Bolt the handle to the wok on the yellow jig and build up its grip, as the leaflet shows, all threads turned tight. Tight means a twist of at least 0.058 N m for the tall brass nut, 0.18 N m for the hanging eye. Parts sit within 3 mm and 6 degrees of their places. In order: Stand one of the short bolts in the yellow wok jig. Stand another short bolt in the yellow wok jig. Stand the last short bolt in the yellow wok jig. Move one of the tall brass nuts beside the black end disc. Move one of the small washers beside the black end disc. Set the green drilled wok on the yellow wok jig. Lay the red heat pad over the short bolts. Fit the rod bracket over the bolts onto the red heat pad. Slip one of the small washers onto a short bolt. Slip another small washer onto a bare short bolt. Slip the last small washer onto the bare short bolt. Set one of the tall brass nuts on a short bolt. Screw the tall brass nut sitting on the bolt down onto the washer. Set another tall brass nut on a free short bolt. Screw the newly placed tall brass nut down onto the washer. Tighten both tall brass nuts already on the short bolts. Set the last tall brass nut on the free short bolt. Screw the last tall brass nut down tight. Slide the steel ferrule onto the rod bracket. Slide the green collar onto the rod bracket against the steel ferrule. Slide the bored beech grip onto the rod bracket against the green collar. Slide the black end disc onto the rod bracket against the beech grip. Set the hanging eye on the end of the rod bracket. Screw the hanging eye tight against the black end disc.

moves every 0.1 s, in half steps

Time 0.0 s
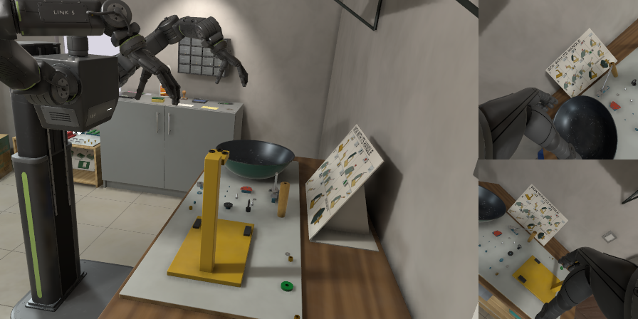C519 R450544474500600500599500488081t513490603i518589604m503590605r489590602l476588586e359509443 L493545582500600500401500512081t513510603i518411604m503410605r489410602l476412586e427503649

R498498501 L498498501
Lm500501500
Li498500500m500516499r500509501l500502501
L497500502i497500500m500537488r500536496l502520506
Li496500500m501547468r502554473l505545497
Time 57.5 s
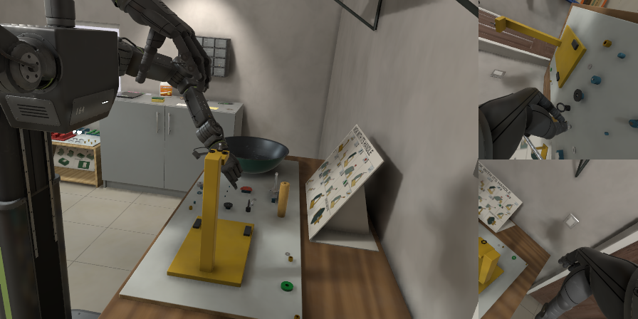C519 R474521391500600500599500485081t513490603i518589604m503590605r489590602l476588586e383486362 L502618521551586500479512597000t513467605i514454606m505464558r491466551l482466546e443541596

L456418409e532470486
L455420403e536480481
L459420402e547482469
L465416403500504500500
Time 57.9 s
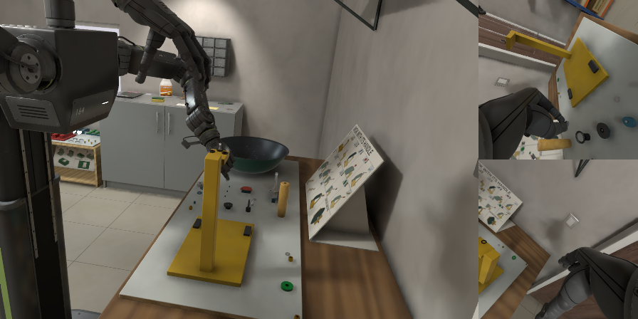C519 R474521391500600500599500485081t513490603i518589604m503590605r489590602l476588586e383486362 L495604505551586501479512597000t513467605i514454606m505464558r491466551l482466546e449537593

L475412404500508500500
L485408405500512500500
L496406407500516500500
L501404408500518500500
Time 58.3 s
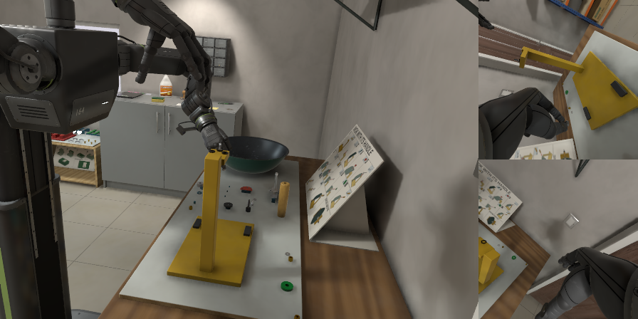C519 R474521390500600500599500485081t513490603i518589604m503590605r489590602l476588586e383486362 L493589489551586497486511598000t513467605i514454606m505464558r491466551l482466546e459531585

L504402408500520500500e557426433
L505402410498520501500e548422432
L507402409497520499500e542418429
L508402411499520498500
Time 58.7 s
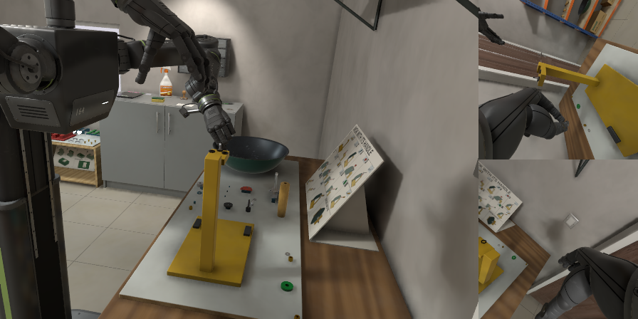C519 R474521390500600500599500485081t513490603i518589604m503590605r489590602l476588586e383486362 L494572473550586491497512599000t513467605i514454606m505464558r491466551l482466546e468518573

L507400409499520498500
L505402410500520500500
L504406408498520501500
L502416402498522501500
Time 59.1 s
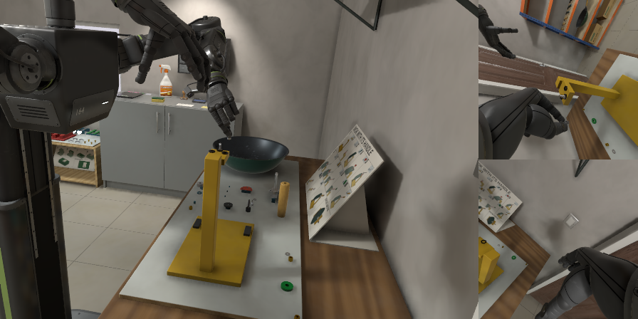C519 R474521390500600500599500485081t513490603i518589604m503590605r489590602l476588586e383486362 L496556457549586486509511599000t513467605i514454606m505464558r491466551l482466546e471504560

L497444401497526499500
L491486403499530498500e518482411
L488520421499528498500
L491540451499520498500
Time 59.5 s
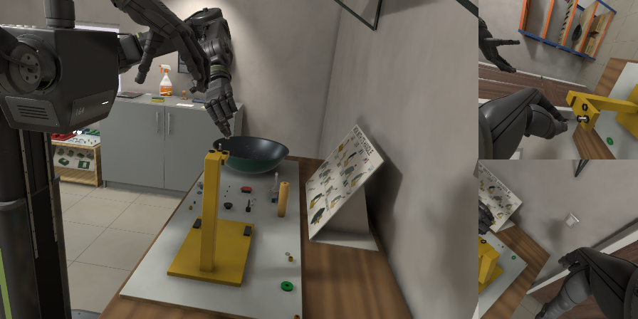C519 R474521390500600500599500485081t513490603i518589604m503590605r489590602l476588586e383486362 L495554441546586478525511596000t513467605i514454606m505464558r491466551l482466546e474499546

L493538478498510501500
hold
hold
hold
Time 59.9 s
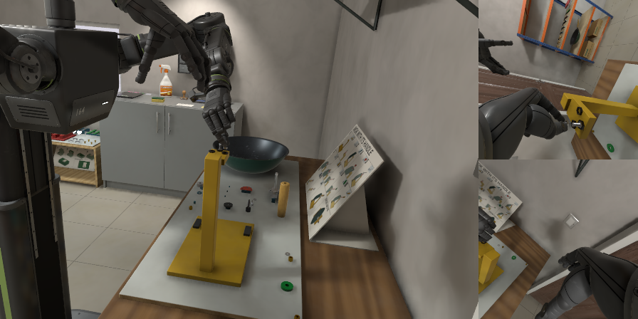C519 R474521390500600500599500485081t513490603i518589604m503590605r489590602l476588586e383486362 L494558439545586477528512595000t513467605i514454606m505464558r491466551l482466546e476502543

hold
hold
hold
hold
hold
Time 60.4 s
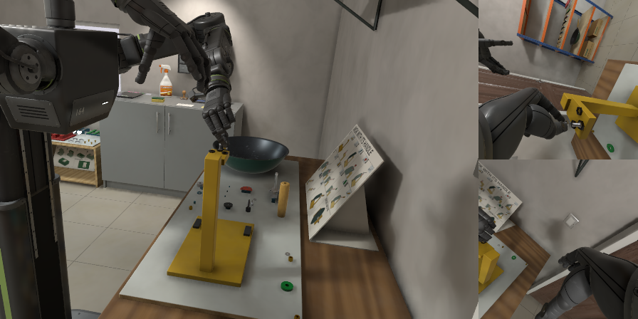C519 R474521390500600500599500485081t513490603i518589604m503590605r489590602l476588586e383486362 L494558439545586477527512595000t513467605i514454606m505464558r491466551l482466546e476502543

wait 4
L498500504
hold
hold
L496506505501502497500
L497514507499502496500
L497514507
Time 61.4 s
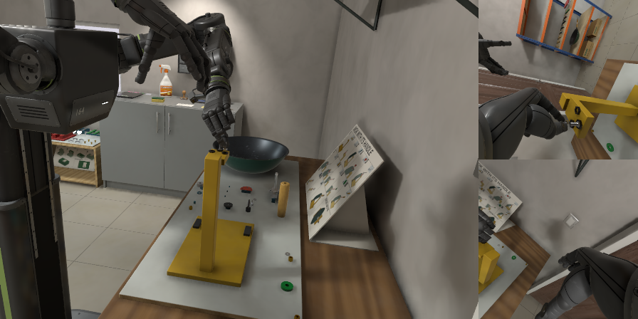C519 R474521390500600500599500485081t513490603i518589604m503590605r489590602l476588586e383486362 L494559440546586476528511595000t513467605i514454606m505464558r491466551l482466546e476503543

L498512504
L497506502500494500500
L498504501500492500500
L497504502500502500500e498492494
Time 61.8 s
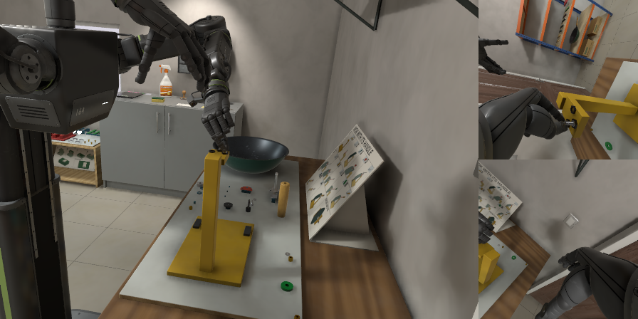C519 R474521390500600500599500485081t513490603i518589604m503590605r489590602l476588586e383486362 L494561440547586477526511596000t513467605i514454606m505464558r491466551l482466546e476504543

L498502504500514500500e494480494
L499500503500510500500
L499498503500500500500e496484493
L498498501499494498500e498492494
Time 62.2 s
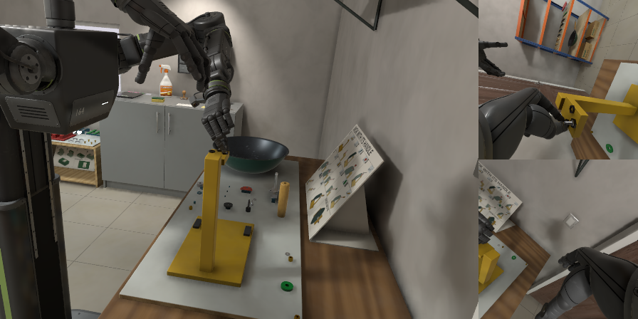C519 R474521390500600500599500485081t513490603i518589604m503590605r489590602l476588586e383487362 L494561440546586475530511595000t513467605i513454606m505464558r491466551l482466546e475501542

Le499496496
hold
hold
hold
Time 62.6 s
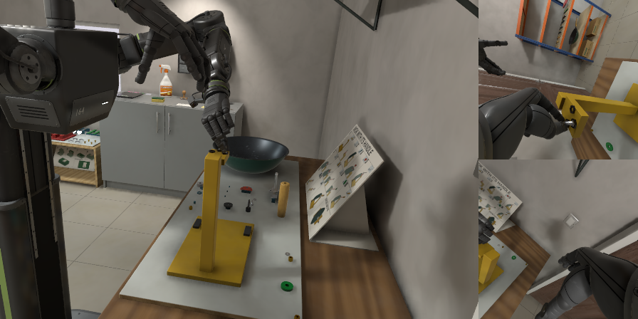C519 R474521390500600500599500485081t513490603i518589604m503590605r489590602l476588586e383486362 L494561440547585476528511595000t513467605i513454606m505464558r491466551l482466546e475501542

hold
hold
Lt500497499i501503499
Lt500499500i500500501
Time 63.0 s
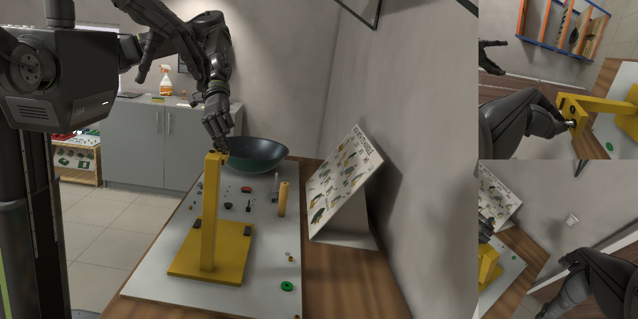C519 R474521390500600500599500485081t513490603i518589604m503590605r489590602l476588586e383486362 L494561440547585476528511595000t513467605i514454606m505464558r491466551l482466546e475501542

Lt500501500i500499500
Lt500502500i499499500
Lt500503500i499498500
Lt500503500i499497500
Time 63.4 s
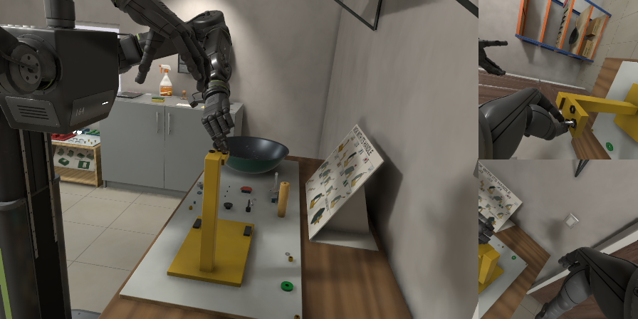C519 R474521390500600500599500485081t513490603i518589604m503590605r489590602l476588586e383487362 L494561440547585476528511595000t513469605i513452606m505464558r491466551l482466546e475501542

Lt500505500i499495499m500500502r500500502l500500501
Li500496499
Ll500500501
Lm500500502r500500502l500500501
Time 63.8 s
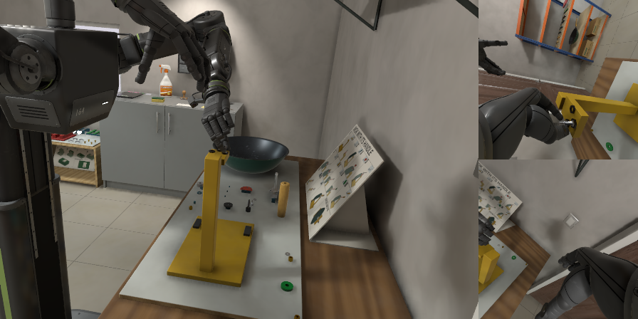C519 R474521390500600500599500485081t513490603i518589604m503590605r489590602l476588586e383486362 L494561440547585476528511595005t512474605i513447605m505464560r491466553l482466547e475501542

Ll500500501
Lm500500502l500500501
Lr500500501l500500501
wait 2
L499478506t500501500r500501501l501500501
L501458512500502500500
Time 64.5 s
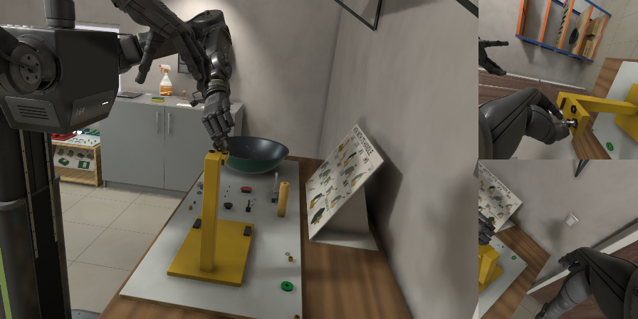C519 R474521390500600500599500485081t513490603i518589604m503590605r489590602l476588586e383487362 L494559440546585476528511595006t512474605i513447605m506464562r491466555l482466549e475500542

L509440539500506500500
L518438570500512500500l500501500
L527458602498516501500
L534486619499520503500l500501500
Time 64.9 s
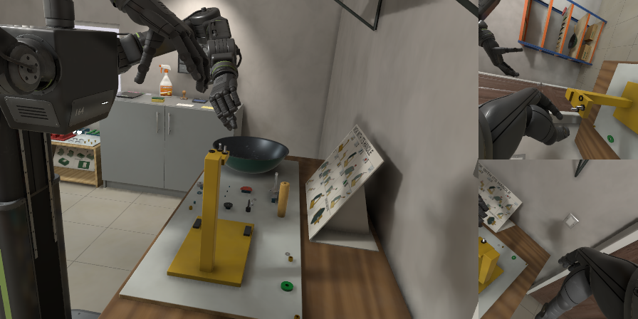C519 R474521390500600500599500485081t513490603i518589604m503590605r489590602l476588586e383486362 L498551451545585473535511593007t512475605i513447605m506464562r491467556l482467550e472498553

L536532620499518503500
L536568608501516502500
L533594596501514502500e483592569
L529602591501510502500
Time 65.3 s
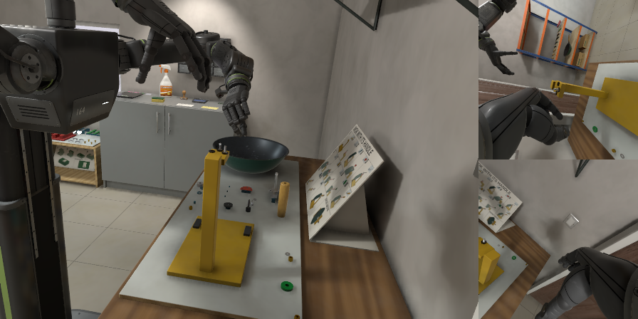C519 R474521391500600500599500485081t513490603i518589604m503590605r489590602l476588586e383487362 L504562469541586469543512589007t512475605i513447605m506464562r491467556l482467550e470515569

L527604590500508500500
L525604592500506500500
L524604594502506499500
L524602594e472560533
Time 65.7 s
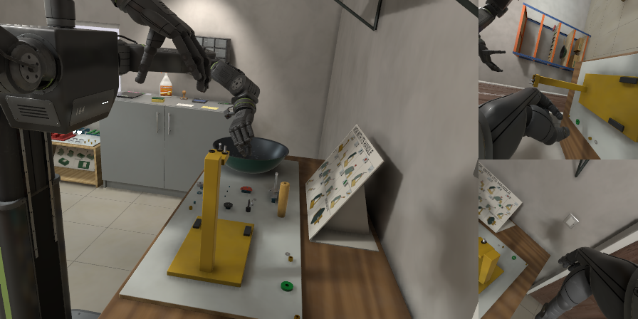C519 R474521391500600500599500485081t513490603i518589604m503590605r489590602l476588586e383486362 L509579484539586467547512588007t512475605i513447605m506464562r491467556l482467550e465529578

L523602593502504499500e471556529
L523602593500504500500e474554522
L523602593500506500500e477556516
L523602593e481554508
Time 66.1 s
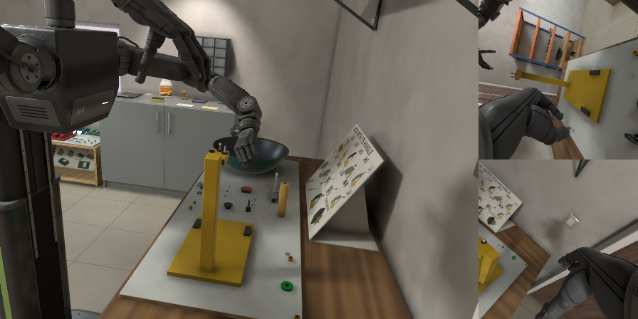C519 R474521390500600500599500485081t513490603i518589604m503590605r489590602l476588586e383486362 L513597500538586466549513586007t512475605i513447605m506464562r491467556l482467550e460538583

L523602593502504499500e483550504
L522602591502504499500e488550496
L519598579502504499500e495548489
L514592565e498548482
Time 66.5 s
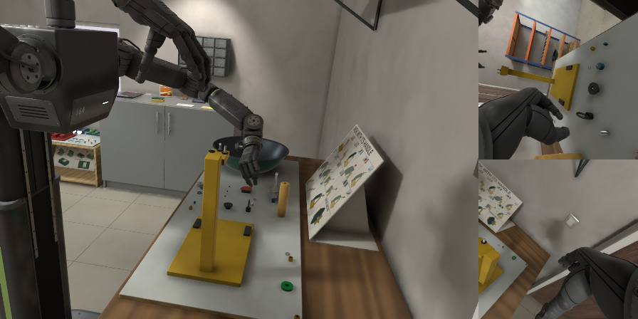C519 R474521391500600500599500485081t513490603i518589604m503590605r489590602l476588586e383486362 L517614514537586465551512585007t512475605i513447605m506464562r491467556l482467550e457547583

L509578542e503540479
L506560523
L502536511502500499500
L499516503
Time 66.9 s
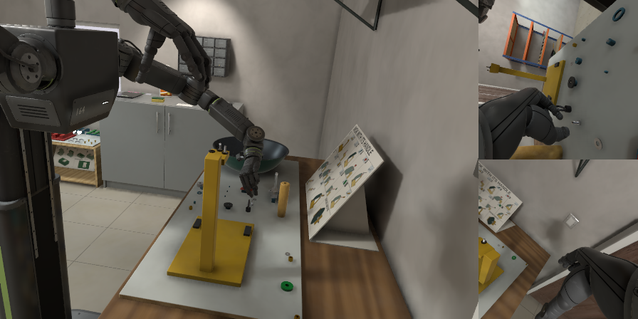C519 R474521391500600500599500485081t513490603i518589604m503590605r489590602l476588586e383486362 L519624519537586465552512585007t512475605i513447605m506464562r491467556l482467550e458553580

hold
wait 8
L499498498
hold
hold
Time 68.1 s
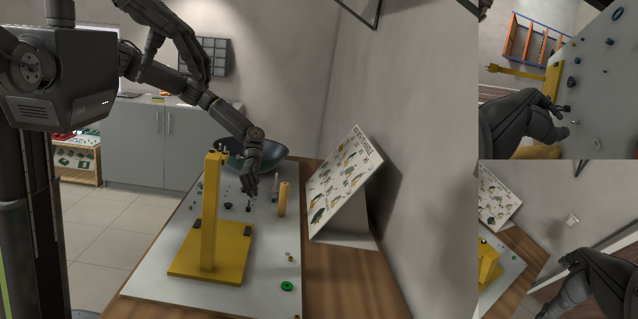C519 R474521391500600500599500485081t513490603i518589604m503590605r489590602l476588586e383486362 L519624518537586465552512585007t512475605i513447605m506464562r491467556l482467550e458553579

hold
L497502499500506500500
L497506499500512500500
L497508499500516500500
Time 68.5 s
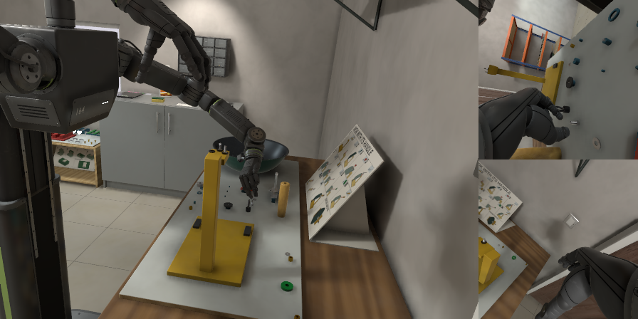C519 R474521391500600500599500485081t513490603i518589604m503590605r489590602l476588586e383486362 L518625518536586464555512583007t512475605i513447605m506464562r491467556l482467550e458553578

L497510499500518500500
L498512501500520500500
L497516499500520500500
L497520499500514500500
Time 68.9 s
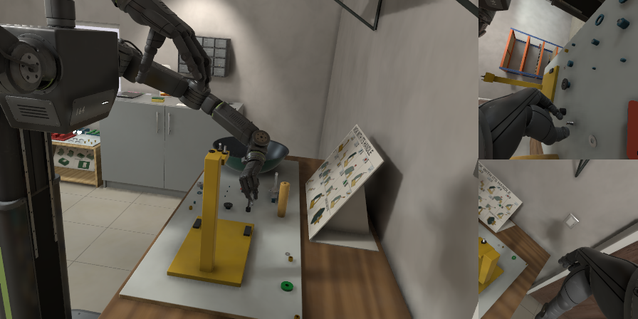C519 R474521391500600500599500485081t513490603i518589604m503590605r489590602l476588586e383486362 L518627518531586460564512576007t512475605i513447605m506464562r491467556l482467550e460555574

L497522499500508500500
L498516501
hold
hold
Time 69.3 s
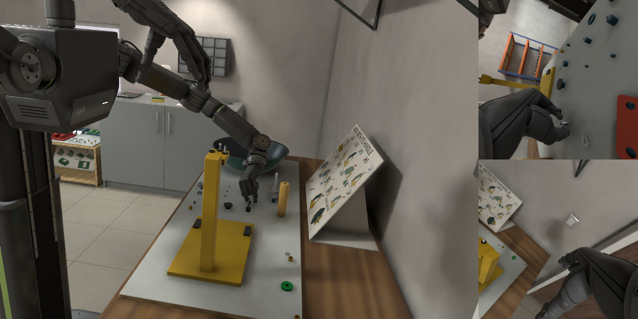C519 R474521391500600500599500485081t513490603i518589604m503590605r489590602l476588586e383486362 L518630518530586459566512574007t512475605i513447605m506464562r491467556l482467550e461557572

hold
Lt500496500i500502500
Lt500494500i500505500
Lt500494500
Lt500494500i500505500
Lt500494500i501505500
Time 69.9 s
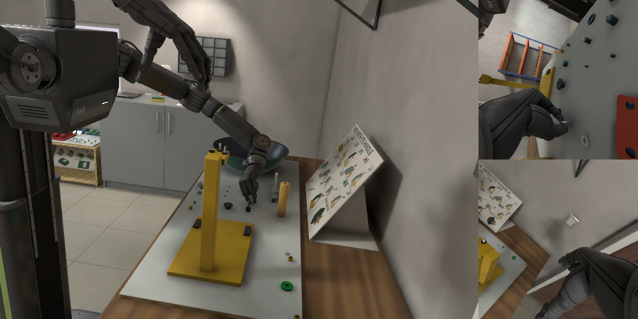C519 R474521391500600500599500485081t513490603i518589604m503590605r489590602l476588586e383486362 L518630518531586459566512574000t512468605i513452605m506464562r491467556l482467550e461557572

Lt500495500i501505500
Lt500497499i500503499
Lt501494498i501505498m500500499r500499498l500500499
Lm500500498r500500498l501499498
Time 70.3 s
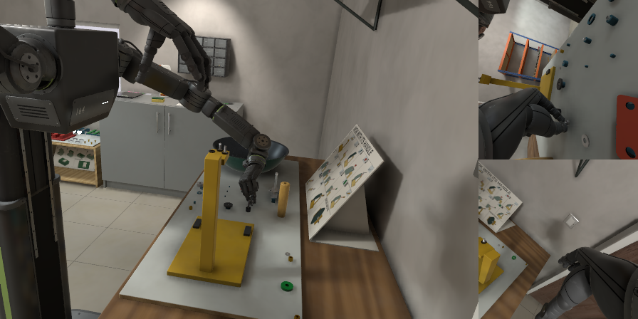C519 R474521391500600500599500485081t513490603i518589604m503590605r489590602l476588586e383486362 L518630518531586459566512574000t512467605i513453606m506464562r491467555l482467549e461557572

Lt501492498i501507498m500500497r500500497
Ll501499498
hold
Lm500500498r500499498l500500499
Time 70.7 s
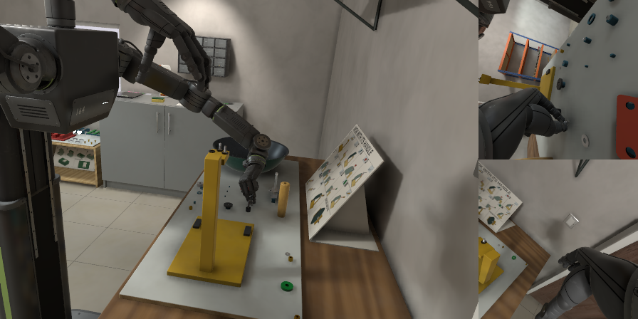C519 R474521391500600500599500485081t513490603i518589604m503590605r489590602l476588586e383486362 L518630518531586459566512574000t512466605i513453606m506464559r492466553l482466547e461557572

hold
hold
L497478499
L495454496
L484422487499494498500
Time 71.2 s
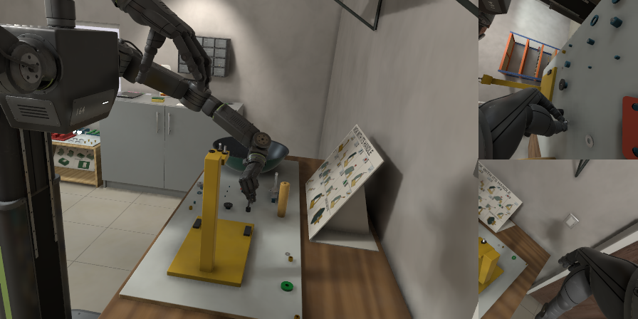C519 R474521391500600500599500485081t513490603i518589604m503590605r489590602l476588586e383486362 L518627518531586459566512574000t512466605i513453606m506464557r492466551l482466547e461556573

L468400473500490500500
L453386462500484500500
L443380454498482501500
L440380449498480501500
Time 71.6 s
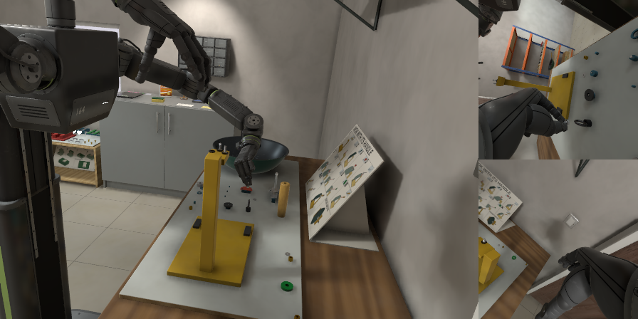C519 R474521391500600500599500485081t513490603i518589604m503590605r489590602l476588586e383486362 L512610513534586463560511580000t512466605i513453606m506464557r492466551l482466547e456547584

L438380447498480501500
L438380447498480501500
L438378447497480499500e482444527
L438378447497480499500e486440522
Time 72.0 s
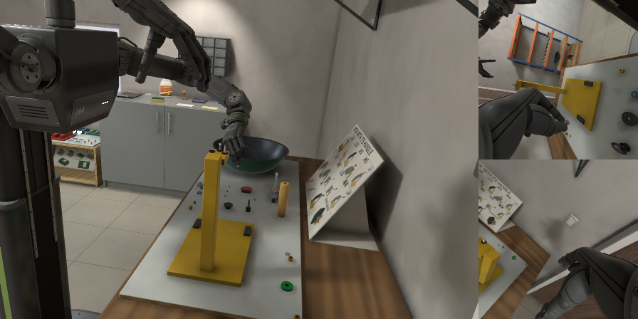C519 R474521391500600500599500485081t513490603i518589604m503590605r489590602l476588586e383486362 L502590504539586467549511586000t512466605i513453606m506464557r492466551l482466547e451537591

L439380444498480501500
L445382438498480501500
L452386431498478501500
L463390419498478501500
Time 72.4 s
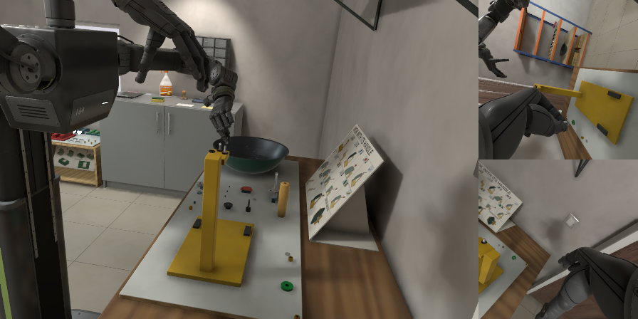C519 R474521391500600500599500485081t513490603i518589604m503590605r489590602l476588586e383486362 L494572495542586471540511591000t512466605i513453606m506464557r492466551l482466547e451528592

L473394410498476501500
L480398401498476501500e564434433
L482406394498474501500
L483426384498468501500
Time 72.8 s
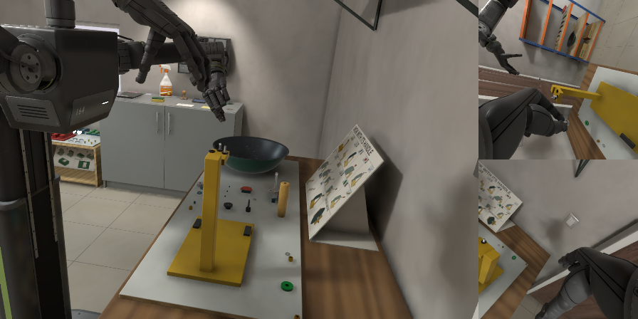C519 R474521391500600500599500485081t513490603i518589604m503590605r489590602l476588586e383486362 L490552478546586478525511596000t512466605i513453606m506464557r492466551l482466547e461518582

L485452373498464501500
L487486365498458501500
L488514364497456499500
L490534370497456499500
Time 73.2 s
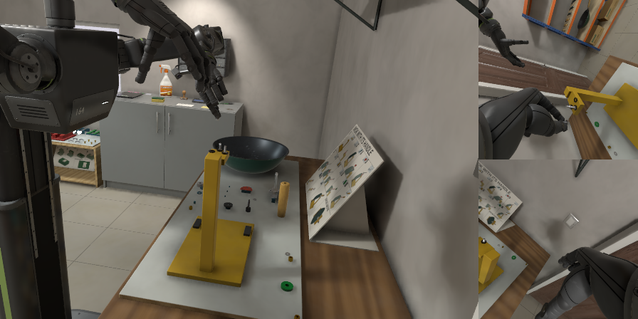C519 R474521390500600500599500485081t513490603i518589604m503590605r489590602l476588586e383486362 L488548456549587490503510599000t512466605i513453606m506464557r492466551l482466547e474510558

L492546383497460499500
L492550419497472499500
L494548456499484498500e512526432
L496536486e506518472
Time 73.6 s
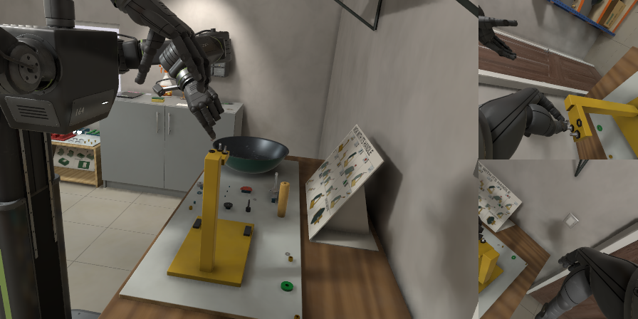C519 R474521390500600500599500485081t513490603i518589604m503590605r489590602l476588586e383486362 L487554441550586498486511598000t512466605i513453606m506464557r492466551l482466547e479514538

hold
hold
hold
hold
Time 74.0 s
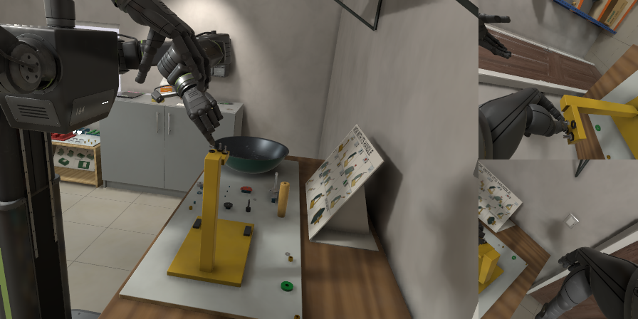C519 R474521390500600500599500485081t513490603i518589604m503590605r489590602l476588586e383486362 L487558440551586498484511598000t512466605i513453606m506464557r492466551l482466547e479515536

hold
hold
hold
hold
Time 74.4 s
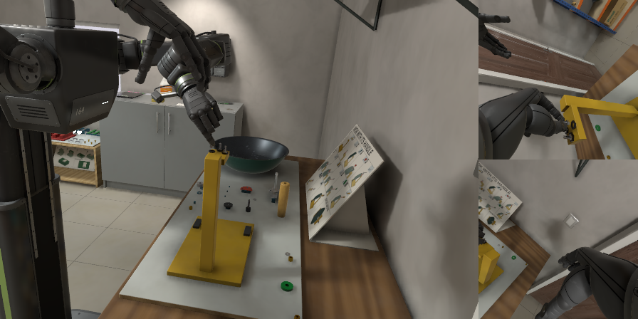C519 R474521390500600500599500485081t513490603i518589604m503590605r489590602l476588586e383486362 L487558440551586498484511598000t512466605i513453606m506464557r492466551l482466547e479515536

hold
hold
L499498503
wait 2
L499502506498498501500
L499506506499496503500
L500510507499494503500
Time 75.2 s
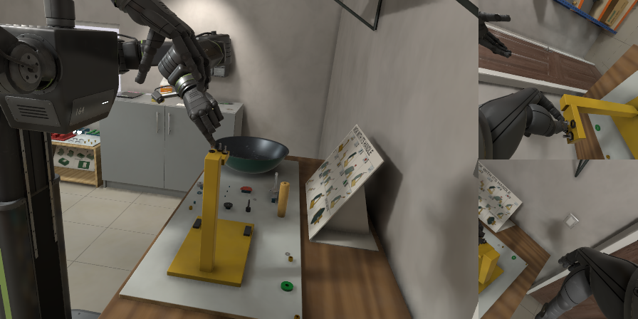C519 R474521390500600500599500485081t513490603i518589604m503590605r489590602l476588586e383486362 L487558440550586498483512598000t512466605i513453606m506464557r492466551l482466547e480515537

L499508506
L499508506
L498506504500498500500
L497504502500492500500
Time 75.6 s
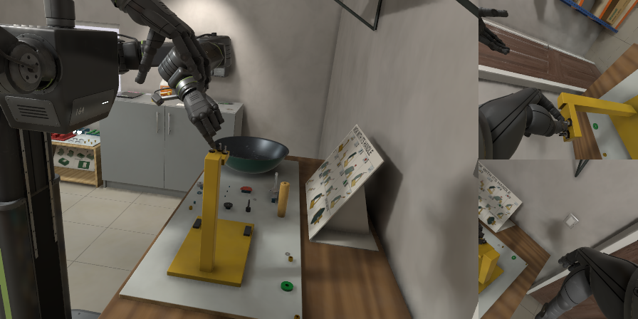C519 R474521390500600500599500485081t513490603i518589604m503590605r489590602l476588586e383486362 L487560441550587500481511597000t512466605i513453606m506464557r492466551l482466547e480516537

L498502501500490500500
L498502501500502500500
L498502504500514500500
L498500504500512500500
